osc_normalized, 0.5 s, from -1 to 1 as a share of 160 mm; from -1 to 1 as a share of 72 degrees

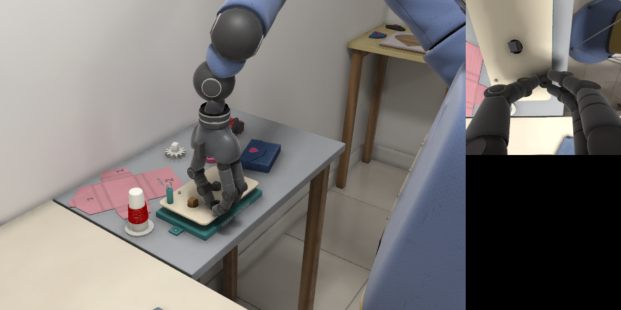R 502 135 62, 0 -1 -100, -99 11 -1, 13, tips 0 -19 176, 15 17 177, -15 18 177. Camera -22 822 653, 50 -71 -49, -82 -58 1

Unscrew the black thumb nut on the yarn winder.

[-0.007, 0.012, 0.001, -0.004, 0.001, 0.730, 1.00, 0.000, 0.000, 0.000, 0.000, 0.000, 0.000, 0.000, 0.000, 0.000]
